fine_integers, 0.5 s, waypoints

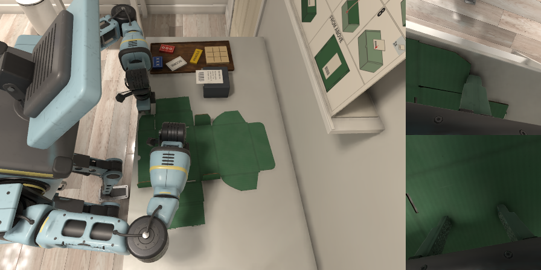R 473 -26 15, 1 0 -100, -2 100 0, 76. L 355 207 12, 0 1 -100, -3 100 1, 0. Base. Camera 507 -408 898, 7 48 -87, 100 -9 3
47303,-2595,1480,-296,31362,3,7601,35489,20663,1210,-410,31370,137,0,0,0,0

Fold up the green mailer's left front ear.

47252,-2534,286,-301,31440,39,7611,35662,19345,4958,-465,31349,-44,0,3,7,3
